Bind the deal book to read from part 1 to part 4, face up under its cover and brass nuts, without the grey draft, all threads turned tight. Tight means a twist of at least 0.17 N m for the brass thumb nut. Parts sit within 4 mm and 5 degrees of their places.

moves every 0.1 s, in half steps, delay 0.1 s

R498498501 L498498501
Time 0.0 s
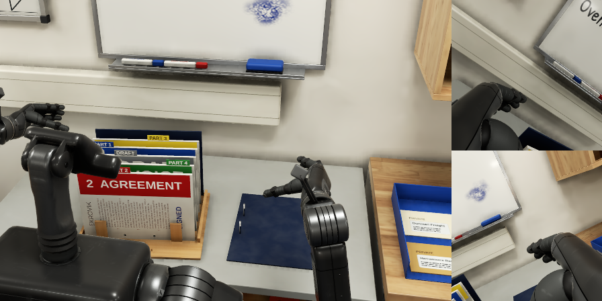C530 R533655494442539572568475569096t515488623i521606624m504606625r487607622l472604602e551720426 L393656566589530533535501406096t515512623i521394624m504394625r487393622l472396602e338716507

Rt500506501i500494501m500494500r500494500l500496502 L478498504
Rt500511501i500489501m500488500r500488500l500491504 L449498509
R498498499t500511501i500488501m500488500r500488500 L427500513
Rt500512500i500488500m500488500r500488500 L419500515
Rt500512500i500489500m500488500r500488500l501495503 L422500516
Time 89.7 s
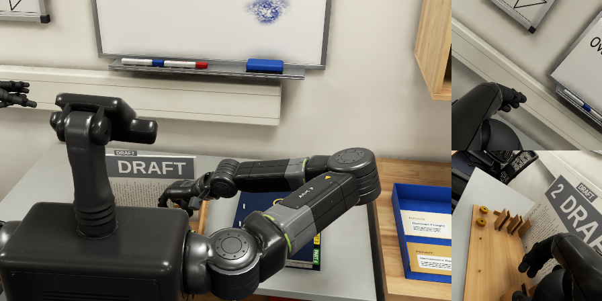C530 R463709527478597511414475545025t516528623i523567625m506568624r490541565l479539559e563645481 L374639565585530543544501410096t515512623i521394624m504394625r487393622l472396602e337694484

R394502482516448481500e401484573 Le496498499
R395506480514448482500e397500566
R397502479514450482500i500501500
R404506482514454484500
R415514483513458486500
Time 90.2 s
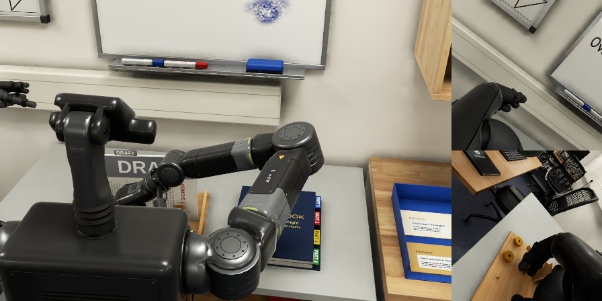C530 R435711523489598516401490498032t515523624i524570626m506571626r490541566l479539560e537642500 L373639566585530543544501410096t515512623i521394624m504394625r487393622l472396602e336694484

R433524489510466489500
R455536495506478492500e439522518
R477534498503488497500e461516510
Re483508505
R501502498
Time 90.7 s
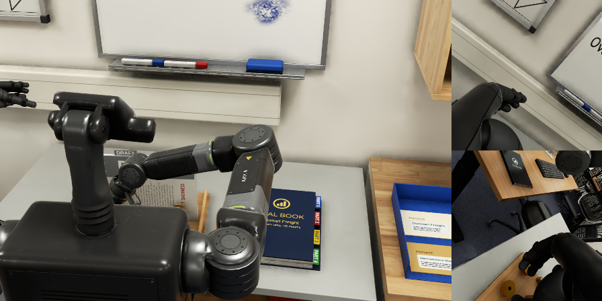C530 R419718521494598521404500471032t515523624i524571626m506571626r490541566l479539560e518648507 L373639565585530543544501410096t515512623i521394624m504394625r487393622l472396602e336694484

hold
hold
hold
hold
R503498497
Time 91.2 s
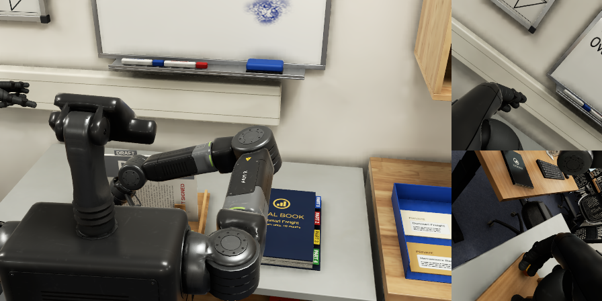C530 R419718521493598521404500471032t515523624i524571626m506571626r490541566l479539560e518648507 L374639565585530543544501410096t515512623i521394624m504394625r487393622l472396602e336694484

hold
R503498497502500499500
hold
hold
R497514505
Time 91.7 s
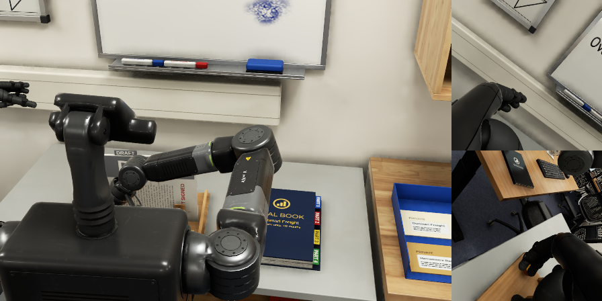C530 R419718521494597521404500471032t515523624i524571626m506571626r490541566l479539560e518647507 L374639565585530543544501410096t515512623i521394624m504394625r487393622l472396602e336694484

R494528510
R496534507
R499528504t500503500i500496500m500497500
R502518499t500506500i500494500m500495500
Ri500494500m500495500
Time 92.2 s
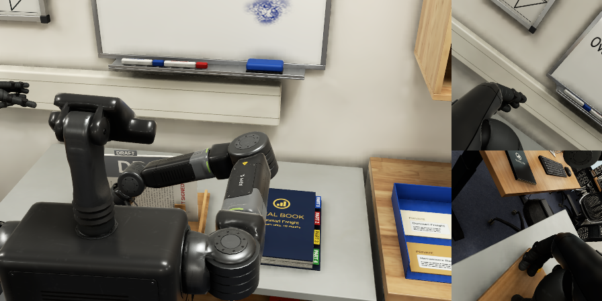C530 R418725523494598521404500471031t515524624i524570626m506570626r490541566l479539560e516652508 L374639566585530543544501410096t515512623i521394624m504394625r487393622l472396602e336694484

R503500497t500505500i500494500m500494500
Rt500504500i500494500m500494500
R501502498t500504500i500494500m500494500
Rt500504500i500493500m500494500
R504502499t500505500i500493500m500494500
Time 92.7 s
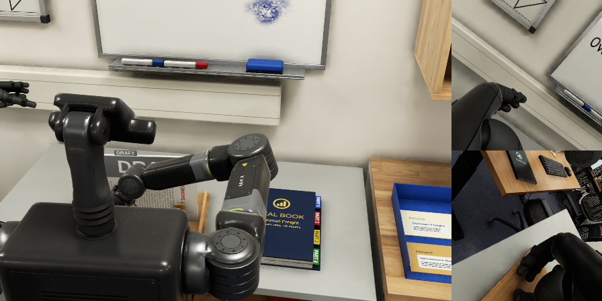C530 R418726523493597521404500471014t515532624i524562626m506561626r490541566l479539560e516653508 L374639565585530543544501410096t515512623i521394624m504394625r487393622l472396602e336694484

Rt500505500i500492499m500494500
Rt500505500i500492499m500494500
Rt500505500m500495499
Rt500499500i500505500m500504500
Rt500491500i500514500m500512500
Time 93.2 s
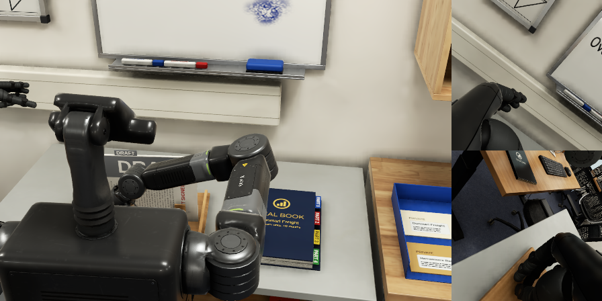C530 R418726523493597521404500471000t515539625i524552626m506552626r490541566l479539560e516653508 L374639565585530543544501410096t515512623i521394624m504394625r487393622l472396602e336694484

Rt500485500i500522500m500517500
R501496498t500486500i500522498m500514500
R501494498i499520498
R499490498i499508499
R501486498t500499500i500497502
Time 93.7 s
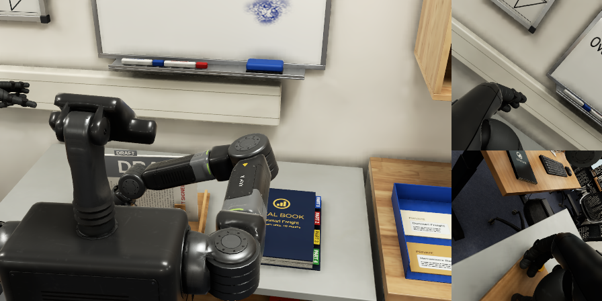C530 R418726523494597521404500471034t515524625i523576623m506570625r490541566l479539560e516653508 L374639565585530542544501410096t515512623i521394624m504394625r487393622l472396602e336694484

R501478498i501492502
R502472499
R501466498
R501464498
R506462500498504501500
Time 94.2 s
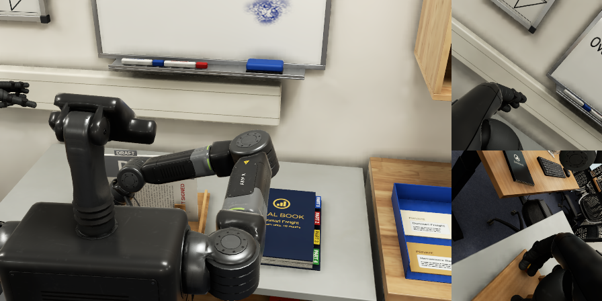C530 R418720523494597522404500471033t515523625i524571625m506571626r490541566l479539560e517650507 L374639565585530543544501410096t515512623i521394624m504394625r487393622l472396602e336694484

R512460505498508501500
R515462509498510501500e507468494
R517466510498512499500e509468494 Le502502501
R522468515496518499500
R527476518496522499500
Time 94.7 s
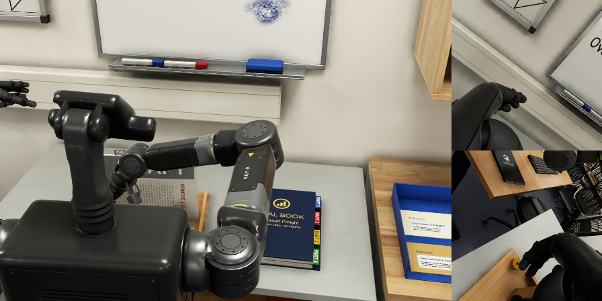C530 R421710525495598521403500478033t515523625i524571625m506571626r490541566l479539560e520643506 L374639565585530543544501410096t515512623i521394624m504394625r487393622l472396602e337694484

R531478523496524501500
R535492524496526501500
R538500525494528500500
R536506526494528500500
R533514522496524499500e513486493
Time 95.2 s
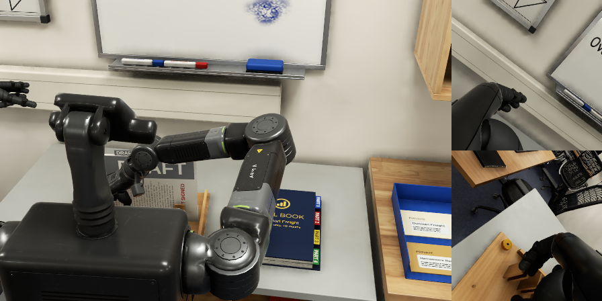C530 R429707531499599516400499500033t515523625i524571625m506571626r490541566l479539560e526639504 L374639565585530543544501410096t515512623i521394624m504394625r487393622l472396602e337694484

R530524519496522499500
R525526516498518501500
R521528515498514501500
R517530510498510501500
R512530507500508500500
